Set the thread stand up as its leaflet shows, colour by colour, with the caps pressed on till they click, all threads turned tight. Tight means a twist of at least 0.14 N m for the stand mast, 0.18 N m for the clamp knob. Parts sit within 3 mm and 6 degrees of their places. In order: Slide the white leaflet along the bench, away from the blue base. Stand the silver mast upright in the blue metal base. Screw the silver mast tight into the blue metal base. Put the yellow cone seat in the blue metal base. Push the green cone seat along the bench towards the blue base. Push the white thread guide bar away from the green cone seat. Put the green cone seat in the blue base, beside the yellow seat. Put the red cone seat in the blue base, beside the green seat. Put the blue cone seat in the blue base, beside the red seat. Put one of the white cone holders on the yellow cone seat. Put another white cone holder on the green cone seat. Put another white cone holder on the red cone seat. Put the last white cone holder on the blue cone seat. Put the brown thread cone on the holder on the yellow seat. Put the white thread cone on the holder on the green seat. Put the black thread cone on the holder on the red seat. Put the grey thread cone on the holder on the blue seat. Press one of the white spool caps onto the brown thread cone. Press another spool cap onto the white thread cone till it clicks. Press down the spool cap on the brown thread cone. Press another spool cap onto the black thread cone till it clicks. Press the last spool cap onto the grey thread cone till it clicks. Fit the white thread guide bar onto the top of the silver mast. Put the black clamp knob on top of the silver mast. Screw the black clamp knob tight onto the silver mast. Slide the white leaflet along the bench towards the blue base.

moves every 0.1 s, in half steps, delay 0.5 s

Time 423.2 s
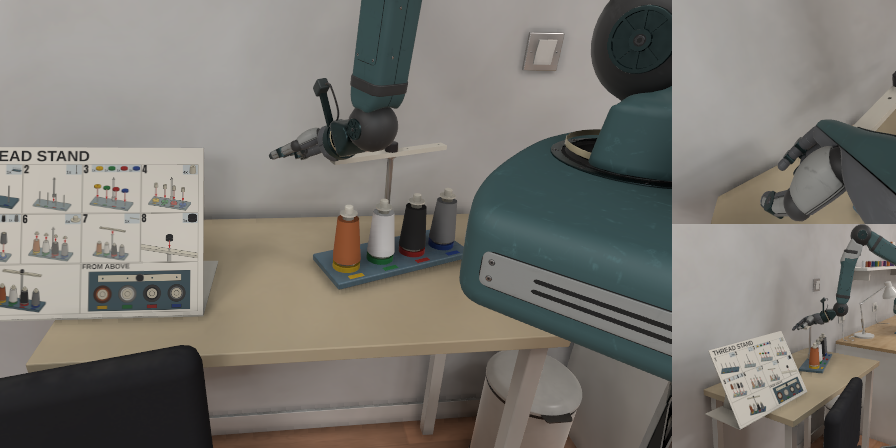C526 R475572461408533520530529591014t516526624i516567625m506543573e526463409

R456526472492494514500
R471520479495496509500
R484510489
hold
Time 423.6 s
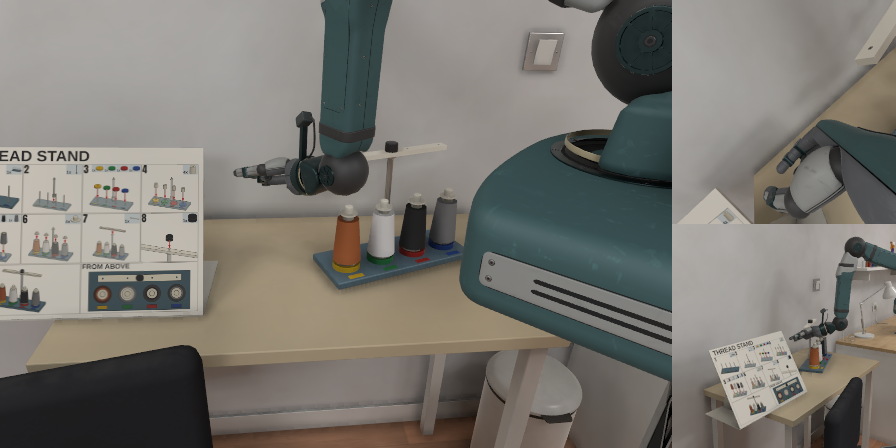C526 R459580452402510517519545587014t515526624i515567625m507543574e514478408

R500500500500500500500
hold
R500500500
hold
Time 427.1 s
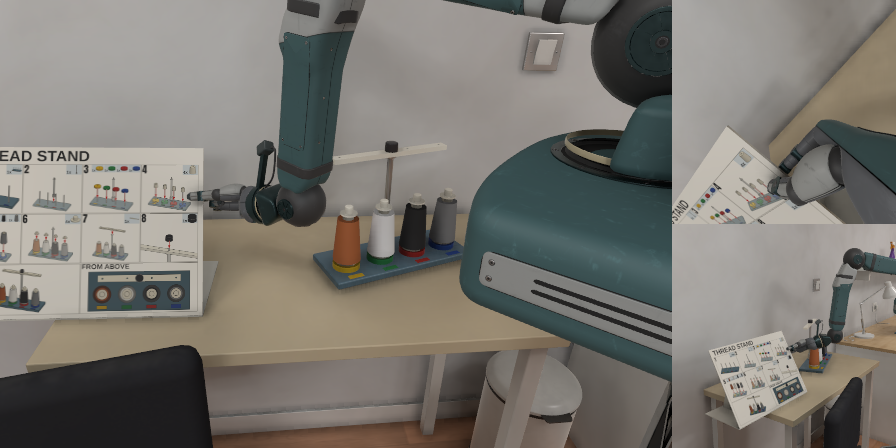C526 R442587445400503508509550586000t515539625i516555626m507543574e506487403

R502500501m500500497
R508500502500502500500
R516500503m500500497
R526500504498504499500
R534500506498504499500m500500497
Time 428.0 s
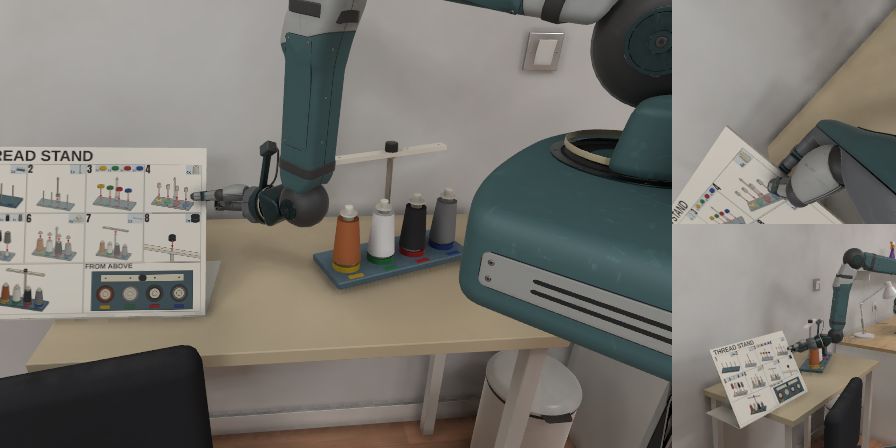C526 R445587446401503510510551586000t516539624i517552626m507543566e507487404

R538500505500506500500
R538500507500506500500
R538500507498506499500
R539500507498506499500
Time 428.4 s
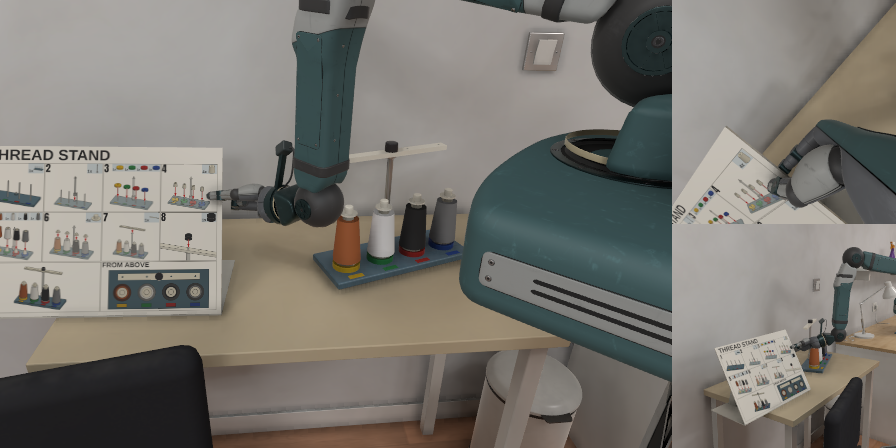C526 R453587447401504514514551585000t516539624i517552626m507544564e509485406

R538500505500506500500
R538500505501506498500
R538500507499506498500
R539500507498506499500
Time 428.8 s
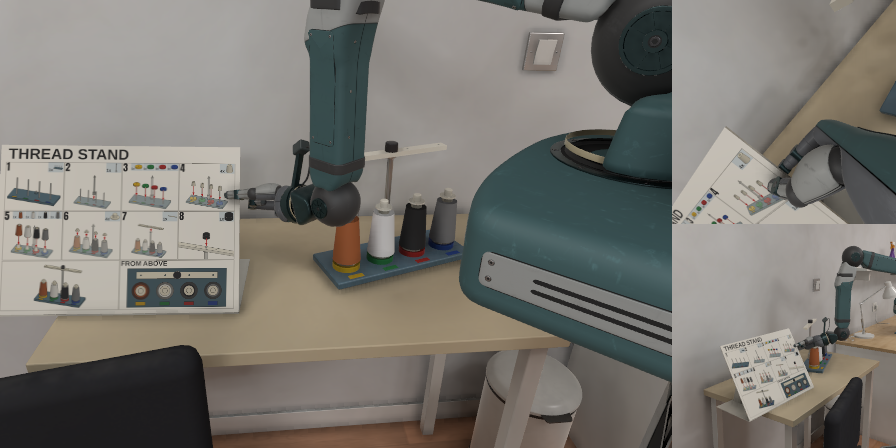C526 R460587449402505518517552584000t515539624i517552626m507544563e512484408

R539500507498508499500
R539500507500506500500
R538500507500506500500
R538500505498506499500
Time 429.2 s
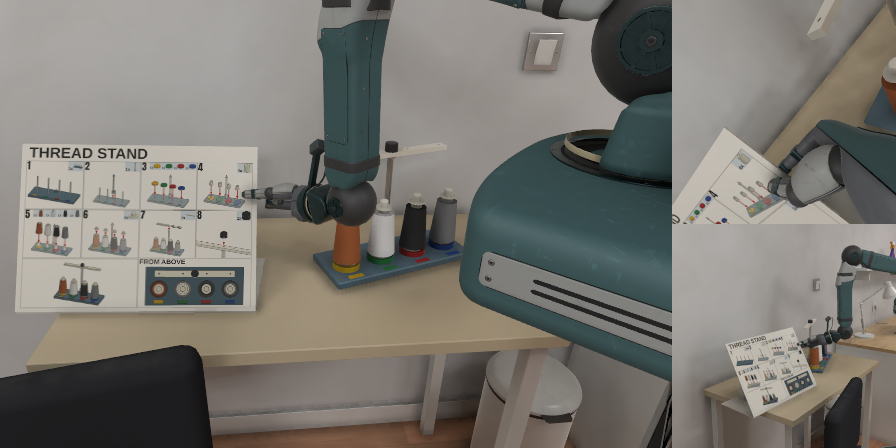C526 R468587450403506522521552583000t516539624i517552626m507544563e514483411

R536500506498506499500
R532500505498506499500
R526500505500504500500
R520500504500504500500
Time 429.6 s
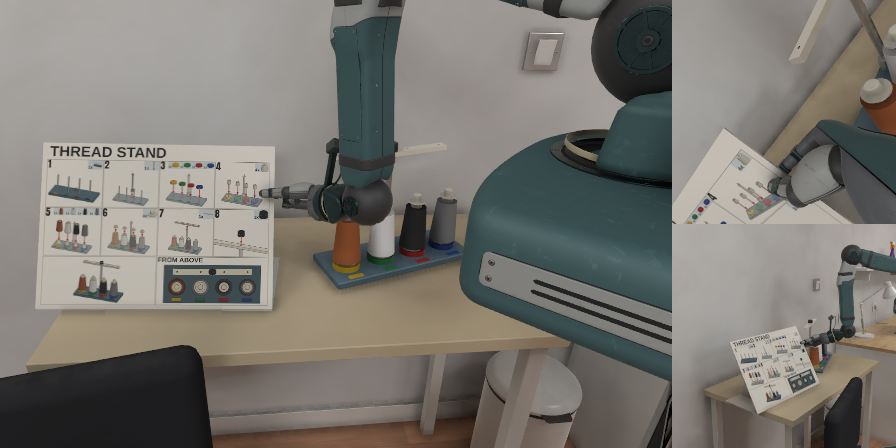C526 R476587451404506526526552581000t516539624i517552626m507544563e517483413

hold
R506500502
hold
hold
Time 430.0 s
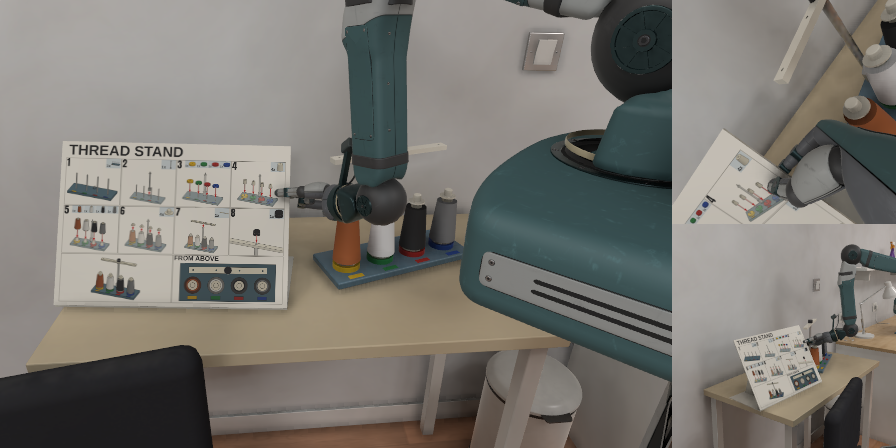C526 R482587452405507530529553580000t515539624i517552626m507544563e520483415

hold
Rt501504499i500496499
Rt500499500i500499500
Rt500498500i500502500
Rt500496500i500504500
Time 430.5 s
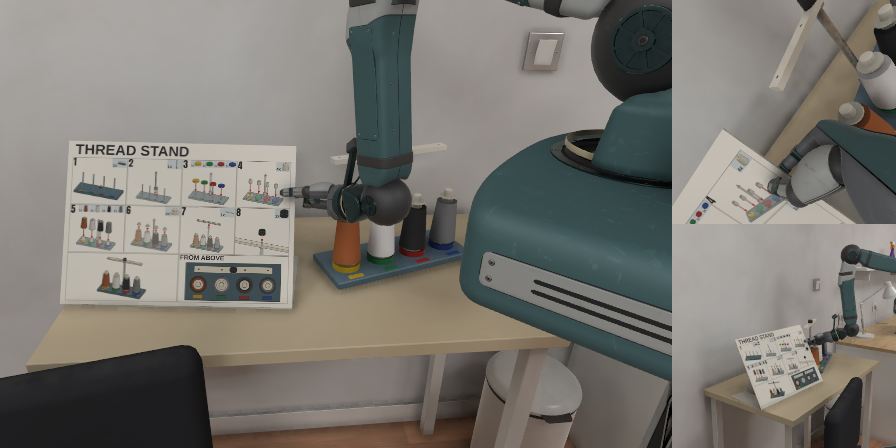C526 R483587453405507531530553579000t515538624i516553626m507544563e520483416

Rt500490500i499513499m500499503
Rt500486500i499515499m500500504
Rt500492500i499511500m500498505
Ri499505500m500500507
Rm500500506
Rm500501505
hold
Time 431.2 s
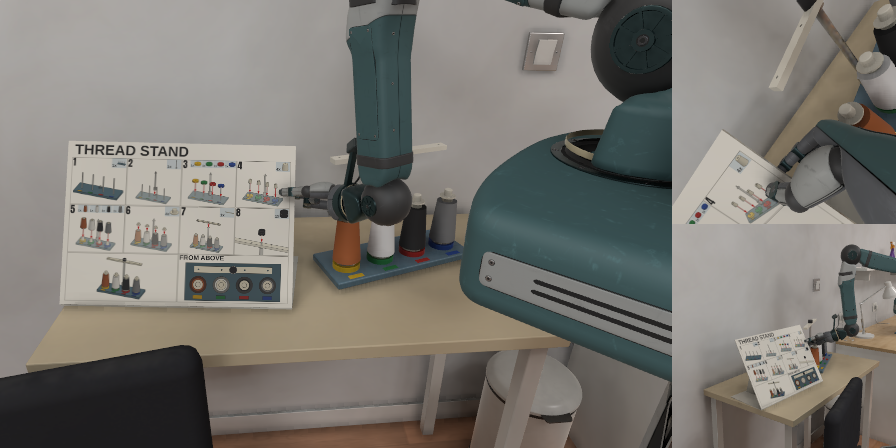C526 R483587453405507531530553579010t515529624i516563625m507544565e520483416

hold
R511500499500502500500
R521500498500504500500m499500501
R528498496501504498500
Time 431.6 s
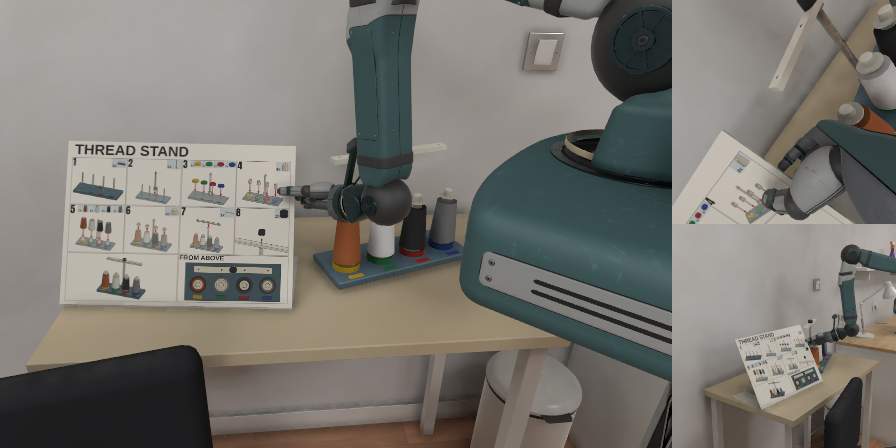C526 R483587453405507531530553579016t515525624i515569625m507543572e520483416

R526496491501502496500m500500501
R519492485502500494500
R513490477500496492500
R509488469501494490500
R508484467501492488500
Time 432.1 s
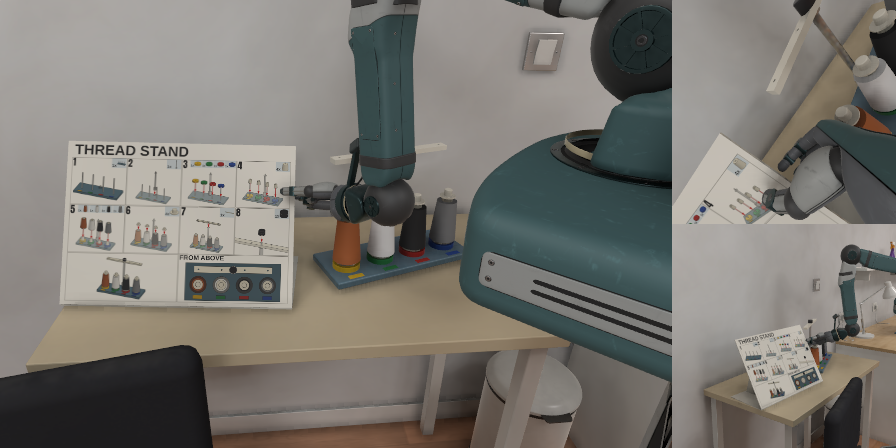C526 R486587453406507533531553579016t515525624i515569625m506544574e522483417

R507472471502490480500
R505458476502488471500
R505444485502484465500
R504438493501482461500
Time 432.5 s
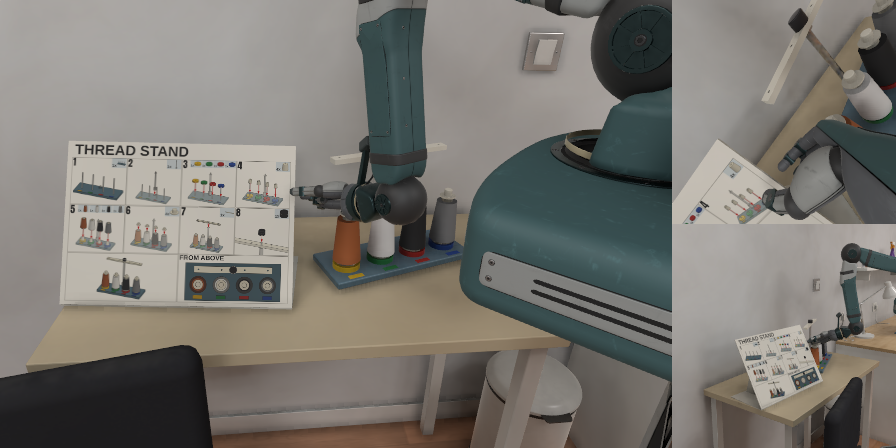C526 R490585449406511532533551580016t515525624i515569625m507543574e522479416

R506436495500480458500
R508442494500478458500
R514452489502476459500
R519464485504474459500t500493500i500506500
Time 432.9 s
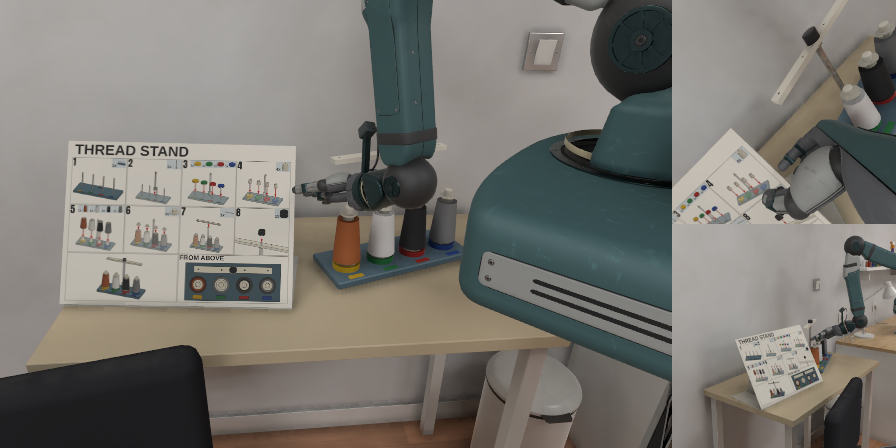C526 R491579443407526525534544583016t515525624i515569625m507543574e526465410

R522470482503472461500t500484500i500516500
R522472482503472461500
R522472482501470463500
R520474481500470465500
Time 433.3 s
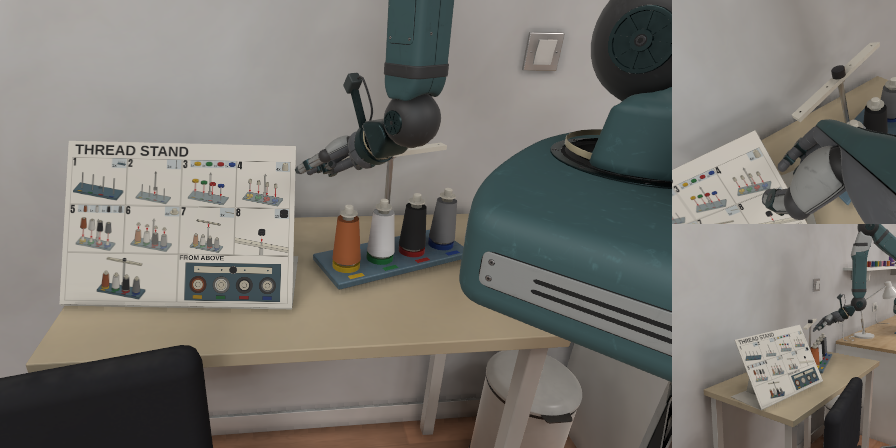C526 R493568441416552512534534588016t515525624i515569625m507543574e537445398

R519476485500472471500
R516480488499476475500
R511486491499482481500
R509490492500486487500
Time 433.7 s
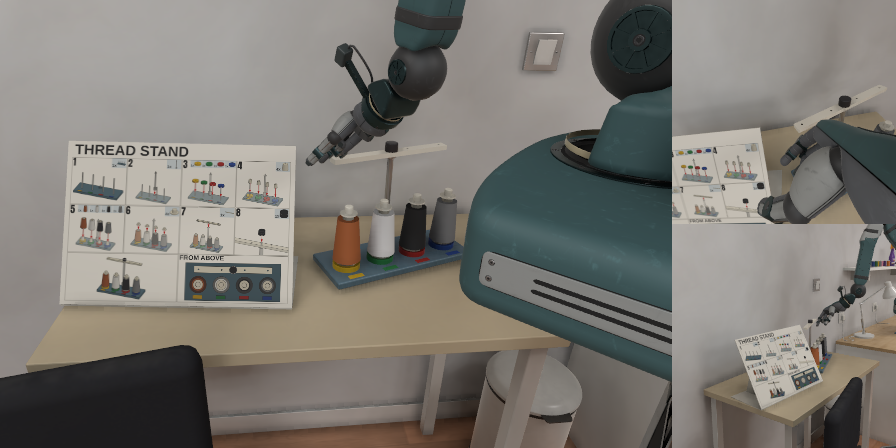C526 R499563437432573499524523594037t515512624i515583625m507544574e546435387

R504494495500492494500
R501498498
hold
hold
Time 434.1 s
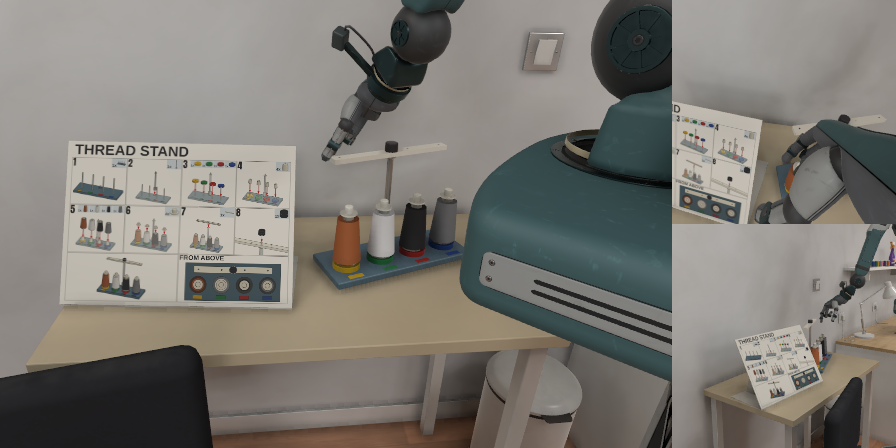C526 R503559434450585488510520597040t515509624i515584625m507544574e552430380

hold
hold
hold
hold
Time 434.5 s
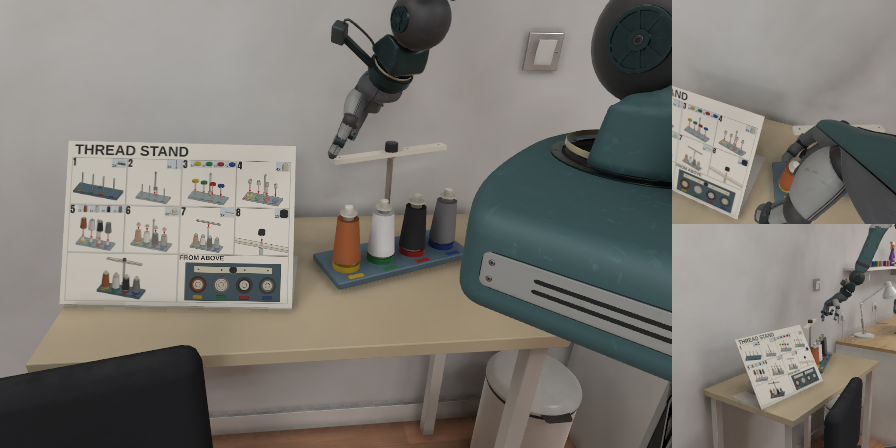C526 R504558433454588485506520598040t515509624i515584625m507544574e552429379

hold
hold
hold
hold
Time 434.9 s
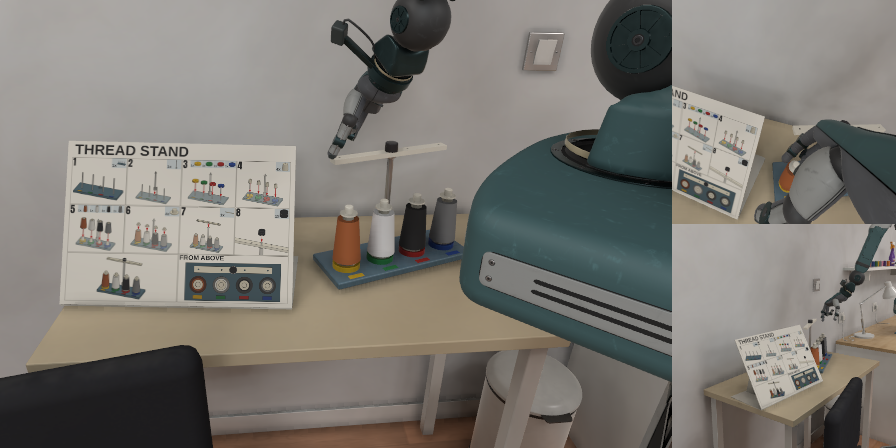C526 R504558433454587485506520598040t515509624i515584625m507544574e552429379

hold
hold
hold
hold
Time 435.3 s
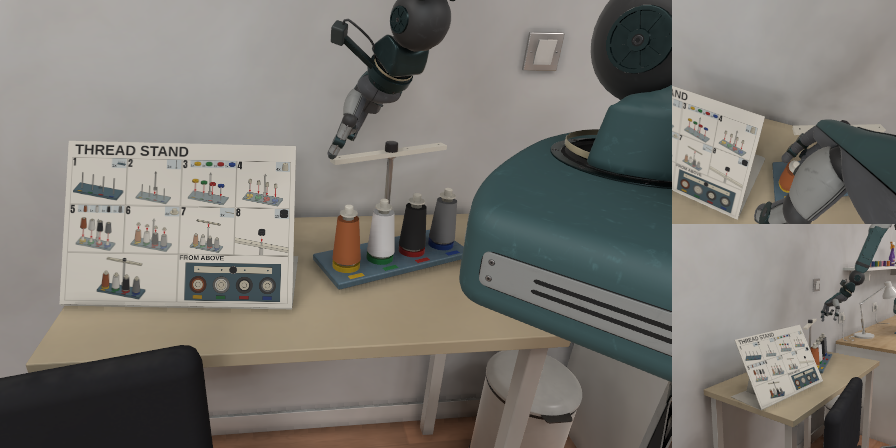C526 R504558433454587485507520598040t515509624i515584625m507544574e552429379

done
